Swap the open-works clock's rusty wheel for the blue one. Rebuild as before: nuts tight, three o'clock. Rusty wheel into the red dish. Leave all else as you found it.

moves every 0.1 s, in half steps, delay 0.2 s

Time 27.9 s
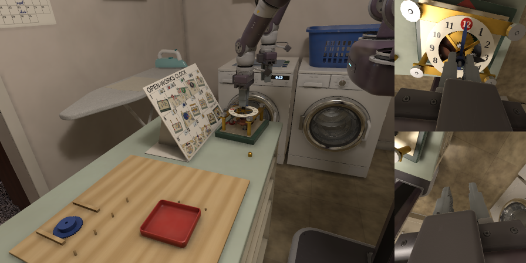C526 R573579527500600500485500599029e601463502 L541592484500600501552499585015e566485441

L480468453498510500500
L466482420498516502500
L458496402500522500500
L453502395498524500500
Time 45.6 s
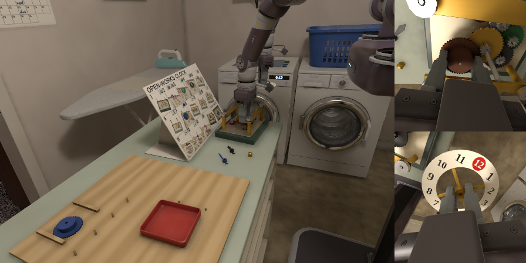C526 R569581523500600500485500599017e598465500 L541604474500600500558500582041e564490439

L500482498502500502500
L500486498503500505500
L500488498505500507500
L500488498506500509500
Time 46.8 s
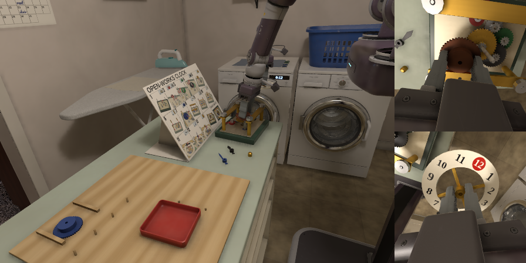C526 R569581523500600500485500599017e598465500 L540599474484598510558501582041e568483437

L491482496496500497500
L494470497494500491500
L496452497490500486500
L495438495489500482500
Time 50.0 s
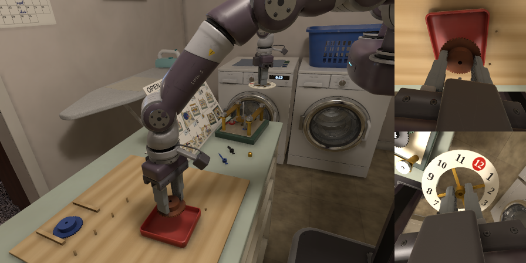C526 R568581523500600501485499599017e598465500 L474604357500600501558499581041e528501364

hold
hold
L504496503
L505496505
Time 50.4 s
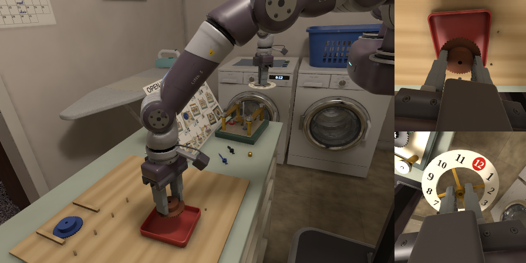C526 R568581523500600501485499599017e598465500 L474603357500600501558500581041e528501364

hold
hold
hold
L500518502
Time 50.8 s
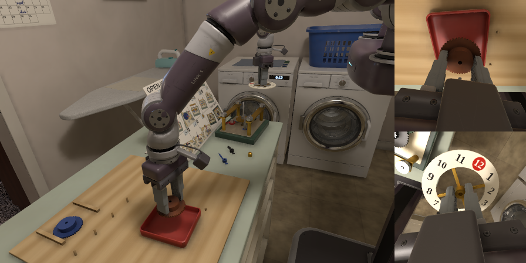C526 R568581523500600501485500599017e598465500 L475603357500600501558500581041e528501364

L497540504498500500500
L497552504
L500548502
L502538500
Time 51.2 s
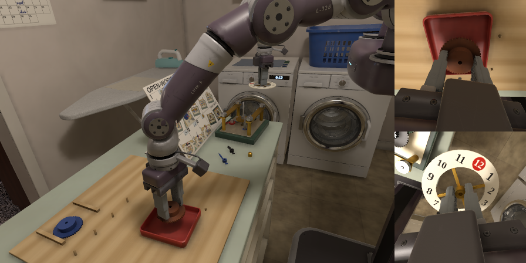C526 R568581523500600501485499599017e598465500 L474612358500600500558500581041e527510365

R504498501 L502526500
L504512501
hold
hold
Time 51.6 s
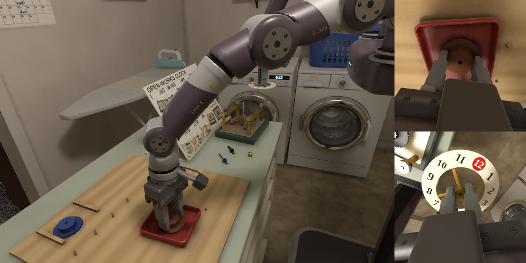C526 R569581523500600501485499599017e598465500 L474617358500600500558500581041e528517365

hold
L502500500500500500511
hold
hold
hold
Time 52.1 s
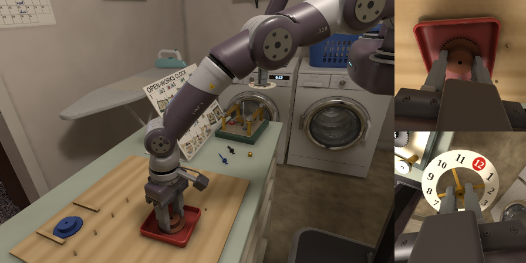C526 R569581523500600501485499599017e598465500 L474618358500600500558500581052e528518365

L504492501
L502472502
L498452508502498502500
L489456537506496509500
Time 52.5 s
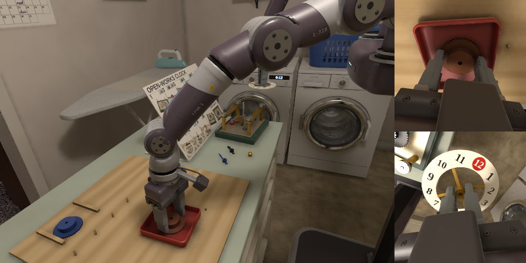C526 R569581523500600501485499599017e598465500 L474616358500600500558500581052e528515365

L477470567511492518500
L467484585512490523500
L462492594514490523500
L461496598515490525500
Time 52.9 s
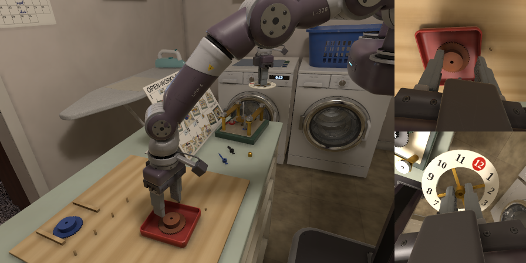C526 R569581523500600501485499599017e598465500 L469609370489599506554501584052e527506370

L463496597517490526500
L463496597517490528500
L462494592515490527500
L468496579512492523500
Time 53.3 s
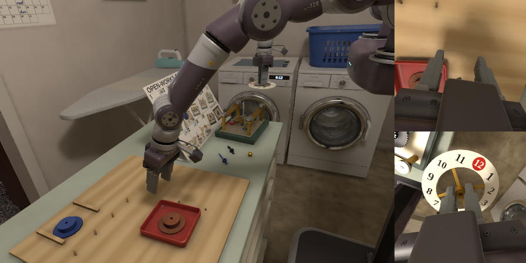C526 R569581523500600501485499599017e598465500 L461609388473595514548501588052e527506380

L476496563511494516500
L487496536508496510500
L495496513503500505500
hold
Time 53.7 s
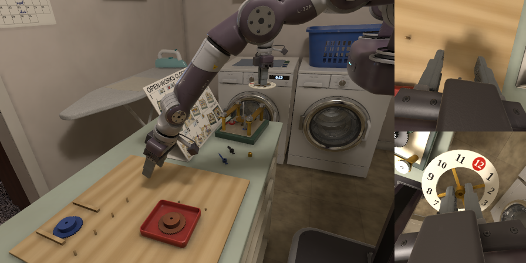C526 R569581523500600500485500599017e598465500 L455609404459589520543500590052e529509386

L502498498
hold
hold
B501503500
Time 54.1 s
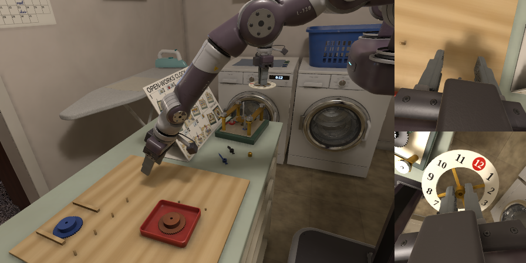C526 R569581523500600501485500599017e598465500 L454609404458588520543500590052e529509386

B503512500
B506524500
B510536500
B513546500
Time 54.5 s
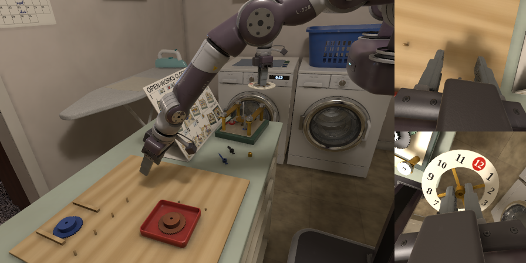C526 R566581520500600500485500599017e595465496 L452608402457588520543501590052e525509382

B515555500
B516559500
B516561500
B516560500
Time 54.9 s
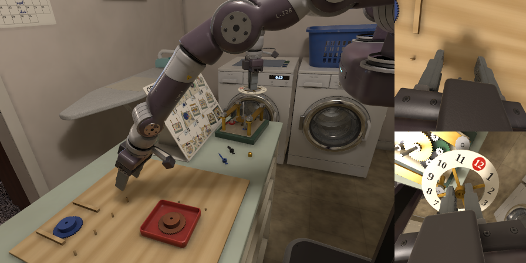C526 R549581502500600501485500599017e579465479 L435609384458588520543500590052e510510365

B515556500
B514551500
B511542500
B508531500
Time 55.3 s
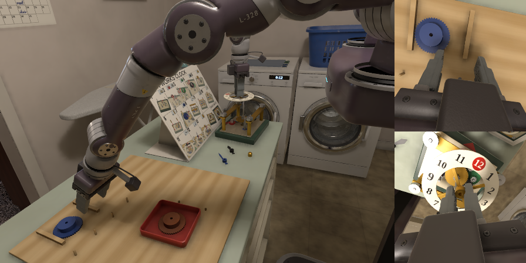C526 R532581483500600501485499599017e561465461 L417609365458588520543500590052e492509347

B505518500
hold
hold
hold
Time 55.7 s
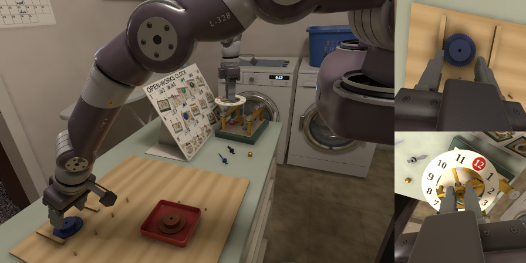C526 R525581477500600501485499599017e555465454 L411609358458588520543500590052e486509340

hold
hold
hold
hold
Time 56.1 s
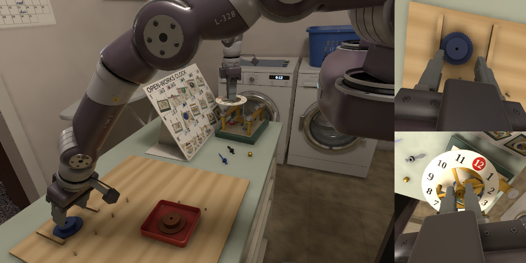C526 R526581477500600500485500599017e555465454 L412609359458588520543500590052e486509340

hold
L491512504
L476528508
L474536509
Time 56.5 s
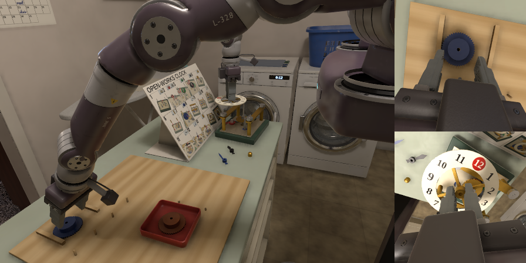C526 R526581477500600500485500599017e555465454 L410610359458588520543500590052e486511340

L478532508
L489520504
hold
hold
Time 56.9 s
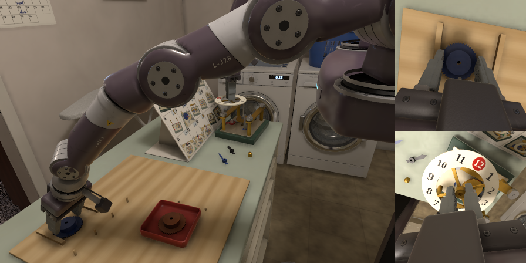C526 R526581477500600501485500599017e555465454 L406617361458589520543500590052e486525341

hold
hold
L504498501500500502460
L504498501500500502460
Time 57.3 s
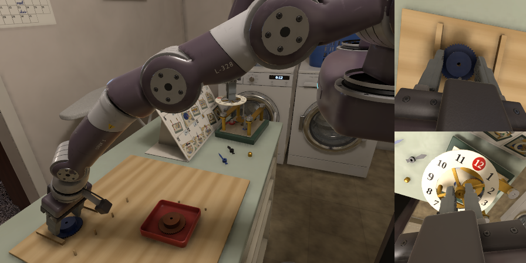C526 R526581477500600500485500599017e555465454 L406617361458588520543500590052e486525341

L504496501500500500460
hold
hold
hold
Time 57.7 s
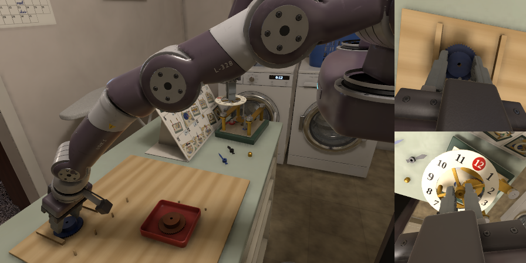C526 R526581477500600500485500599017e555465454 L406617361458588520543500590040e486525341

hold
L502496498
hold
L505496497
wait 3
L504464501
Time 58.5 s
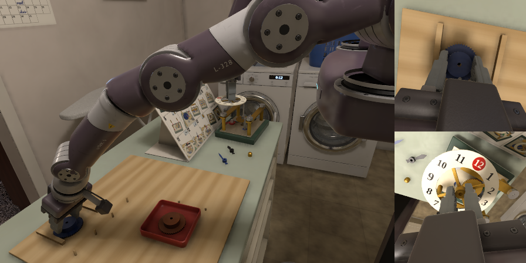C526 R526581477500600500485500599017e555465454 L406617360457588520543500590040e486525341

L507434503
L534428515500502500500
L570444528
L594466538500504498500
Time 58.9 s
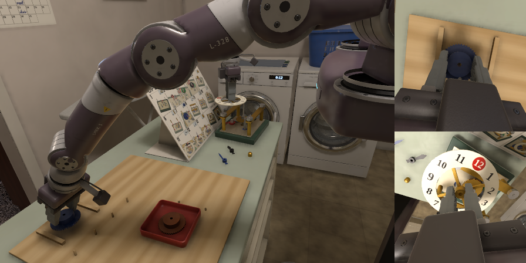C526 R526581477500600500485500599017e555465454 L408607362457588520543500590040e485510342

L606488543500506498500
L611498546
L614500544500504498500
L612502544500506498500
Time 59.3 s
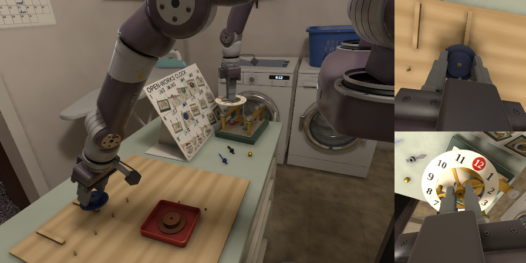C526 R526581477500600500485500599017e555465454 L431603372458588521546500589040e496498347

L611502546500506500500
L611500546500504500500
L607500545500504498500
L579500532500504498500
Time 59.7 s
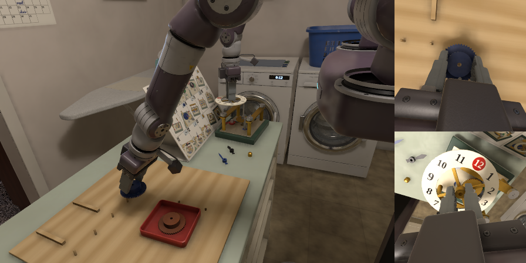C526 R526581477500600500485500599017e555465454 L451603380458588522548501588040e514497351

L536500513
L510500502
hold
hold
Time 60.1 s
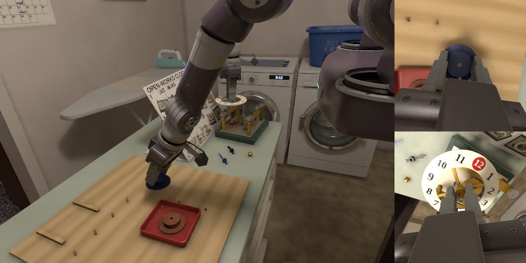C526 R526581477500600500485500599017e555465454 L462604384459588523550500587040e521496352

hold
L495502527500504500500
L486512554500508500500
L488536551500508500500
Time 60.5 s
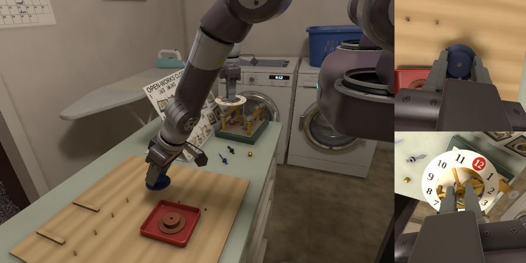C526 R526581477500600501485499599017e555465454 L460605388460588524551500586040e520497354

L492554533
L499552514
L502536502502502502514
L504518499
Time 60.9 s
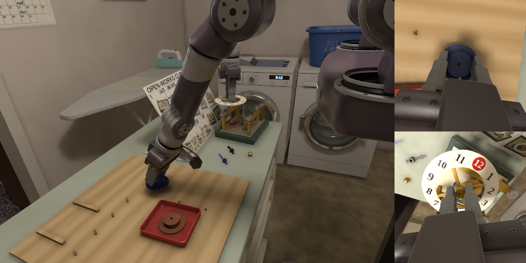C526 R526581478500600500485500599017e555465454 L458614395461589525554500584040e516506359

hold
hold
hold
L500498498
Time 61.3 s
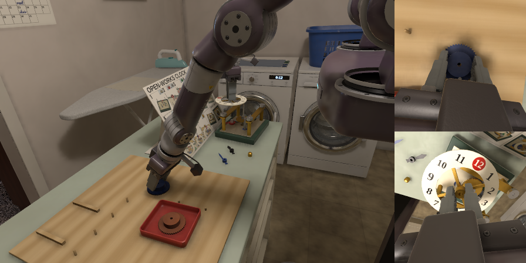C526 R526581477500600500485500599017e555465454 L459617395460588525554500584054e517510359

hold
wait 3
L502498500
hold
hold
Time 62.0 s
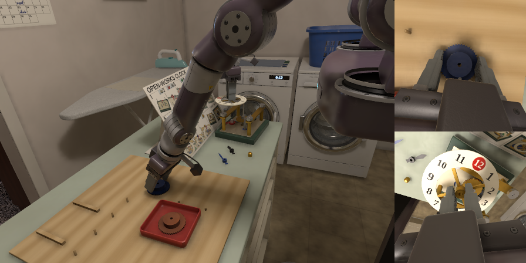C526 R526581477500600500485500599017e555465454 L459617395460588525554500584054e517509359

Le505506497
L500498500499500496500e493500503
Re498502498 L500500500492502486500e456476526
L503502496484502477500
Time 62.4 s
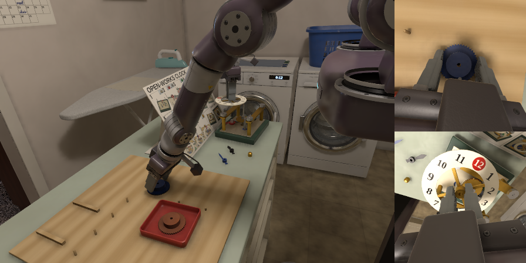C526 R526581477500600500485500599017e555465454 L459617395461588526555500584054e516509359

L507500497481502472500e424458548
L507498497481504472500e451482531
L503498493481504474500
L503498494483502474500
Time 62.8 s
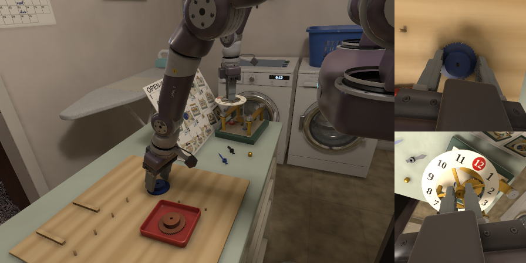C526 R526581478500600500485500599017e555465454 L459618395479597514556500583054e502502367

L503496496483502474500
L505496497484502477500
L502498498490502486500
L502498498
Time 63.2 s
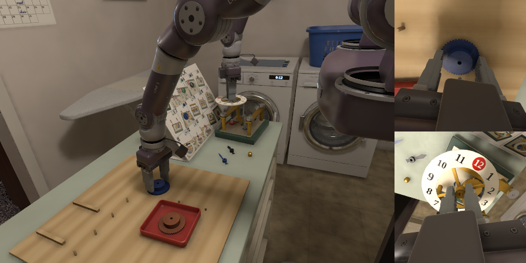C526 R526581477500600500485500599017e555465454 L460617394498600501558500582054e499506369

hold
hold
hold
hold
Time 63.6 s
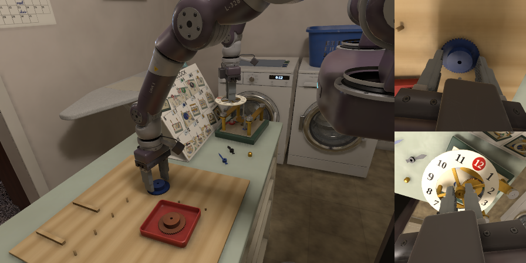C526 R526581477500600500485500599017e555465454 L460617394500600500558500581054e499507370

L500500500
L498500498
hold
hold
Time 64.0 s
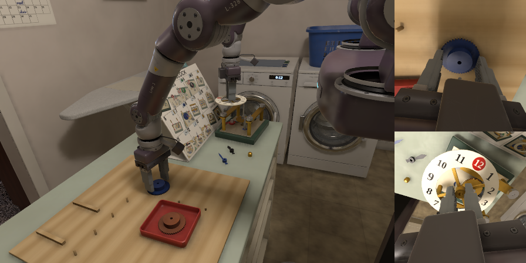C526 R526581477500600500485500599017e555465454 L460617394500600500558500581054e499507370

L504502499
L507504497
L505504497
hold
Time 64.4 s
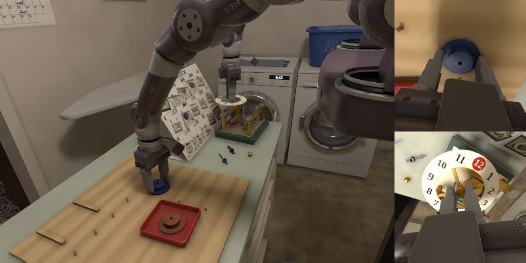C526 R526581477500600500485500599017e555465454 L460618393500600500558500581054e499508370

hold
L502496498500500500460
L502496498500500500460
L502498498500500500460
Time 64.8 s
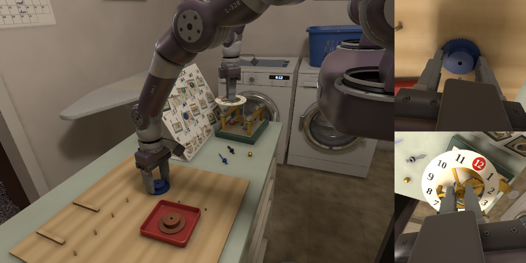C526 R526581477500600500485500599017e555465454 L460618393500600500558500581053e499508370

L500498500500498500490
L500498500500498500490
L500498498500500502490
hold
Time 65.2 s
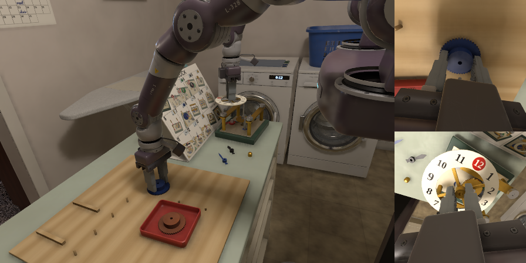C526 R526581477500600500485500599017e555465454 L460618393500600500558500582040e499508370

hold
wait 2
L504468499
L511438498500500500500
L540426502
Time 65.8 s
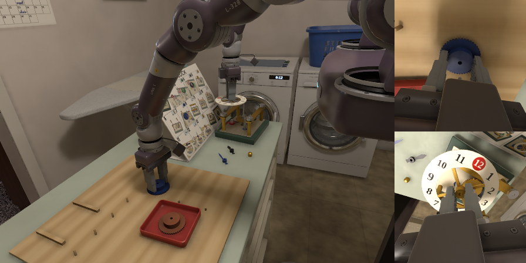C526 R526581477500600500485500599017e555465454 L461616393499600500558501582040e499505370

L575430502
L597440502
L607452506500500498500
L607456516
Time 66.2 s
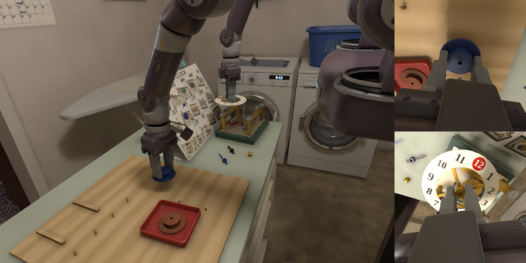C526 R526581477500600500485500599017e555465454 L471603394499600500558501582040e506487371

L598454531
L579452556
L558450578
L539452595
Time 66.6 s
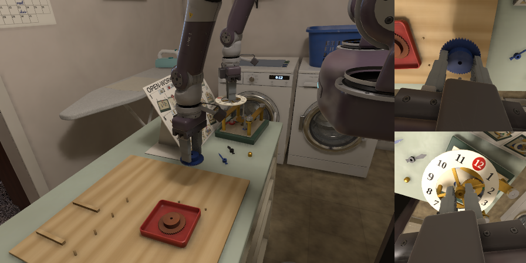C526 R526581477500600500485500599017e555465454 L492594399499600500558501582040e519475376

L526454601
L518460589
L513468570502500498500
L509480540
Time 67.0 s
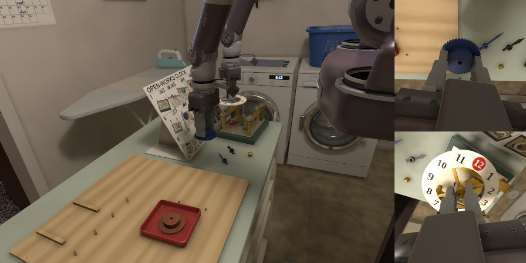C526 R526581478500600500485500599017e555465454 L499584419499600499558501582040e526473384

hold
hold
hold
hold
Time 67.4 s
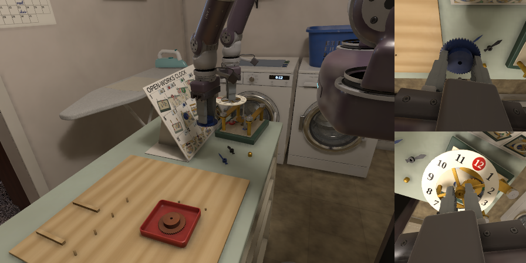C526 R526581478500600500485500599017e555465454 L501581426500600500558500582040e527473386

hold
B498493500
B495482500
B492470500
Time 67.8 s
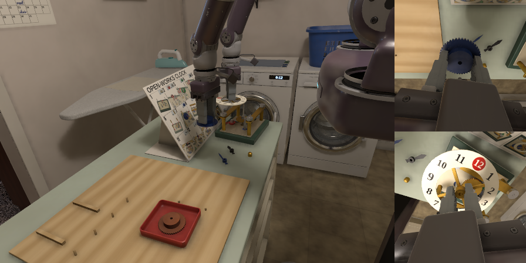C526 R526581478500600501485499599017e556465455 L501582426500600500558500582040e527473387

B489459500
B486449500
B484442500
B483440500
